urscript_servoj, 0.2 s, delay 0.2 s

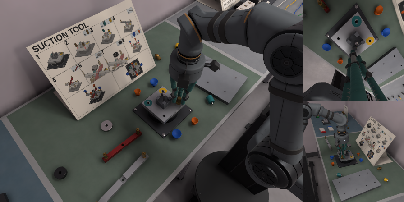R joints 14 82 15 103 -20 72 -119, 177 -370 86, 1 -1 -100, 5 -100 1, 22. Torso joints 674. Camera 550 -136 675, -41 -41 -82, -71 70 0
servoj([0.2457, 1.4362, 0.2622, 1.7981, -0.3426, 1.2605, -2.0835])
rq_move(212)
set_torso([0.674])

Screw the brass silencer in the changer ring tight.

servoj([0.2830, 1.3980, 0.2436, 1.8270, -0.3372, 1.2494, -2.5965])
